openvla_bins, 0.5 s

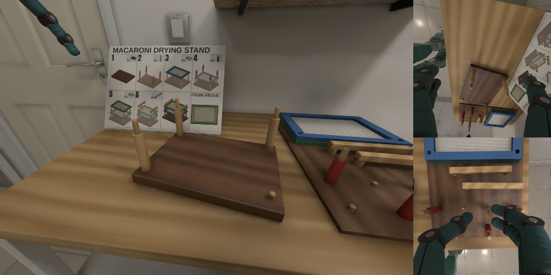R 397 -32 224, 3 71 71, 99 6 -10, 28, tips 0 -23 146, 12 22 147, -12 22 147. L -281 -150 250, 24 85 46, 2 -48 88, 126, tips 0 75 145, 12 -74 147, -12 -74 147. Base. Head 7 29. Camera 242, 0 -87 -48

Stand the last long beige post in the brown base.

137 136 129 128 129 128 57 128 128 128 128 128 128 128 128 128 128 128 128 128 128 128 255 128 128 128 128 128 128 128 128 128 128 128 128 128 128
